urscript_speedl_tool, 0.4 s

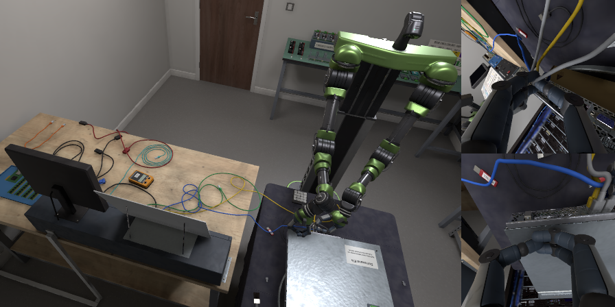R 427 1173 643, -4 96 -26, 98 -1 -19, 0, tips 0 -2 126, 12 0 126, -12 2 129. L 543 1189 688, -84 50 -23, 51 54 -67, 0, tips 0 3 144, 12 -6 147, -12 -5 147. Base. Camera 2107, 6 70 71, 100 -8 0

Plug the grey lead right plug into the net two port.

speedl(in_tool([-0.002, -0.002, 0.001, 0.00, 0.00, 0.00]), a=5) # right
rq_move(255) # right
set_thumb([0.000, 0.000, 0.000]) # right
set_index([0.000, 0.000, 0.000]) # right
set_middle([0.000, 0.000, 0.000]) # right
speedl(in_tool([0.008, -0.006, -0.003, 0.00, 0.01, 0.00]), a=5) # left
rq_move(255) # left
set_thumb([0.000, -0.026, -0.017]) # left
set_index([0.000, 0.022, -0.012]) # left
set_middle([0.000, 0.021, -0.013]) # left
set_base([0.000, 0.000, 0.000])
